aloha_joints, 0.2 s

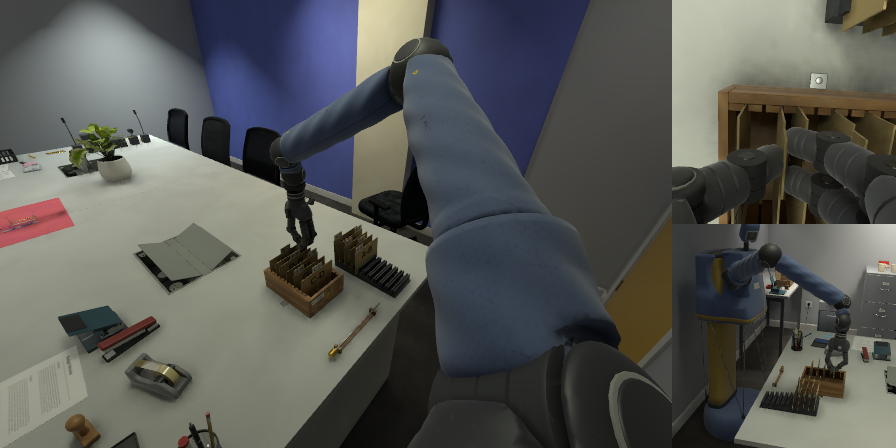R joints -55 137 26 86 -56 29 -59, 805 -559 906, -7 1 -100, -99 -10 7, 0, tips 0 -10 175, 15 8 177, -15 8 177. Torso joints 650. Base. Head -44 31. Camera 122 -71 1489, 61 -60 -52, -70 -72 0
[-0.959, 2.390, 0.451, 1.500, -0.980, 0.515, -1.035, 0.00, 0.000, -0.010, 0.175, 0.015, 0.008, 0.177, -0.015, 0.008, 0.177, 0.650, 0.000, 0.000, 0.000, -0.773, 0.536]

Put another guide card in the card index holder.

[-0.964, 2.388, 0.452, 1.501, -0.973, 0.508, -1.032, 0.00, 0.000, 0.017, 0.160, 0.015, -0.012, 0.167, -0.015, -0.014, 0.166, 0.650, 0.000, 0.000, -0.001, -0.772, 0.536]
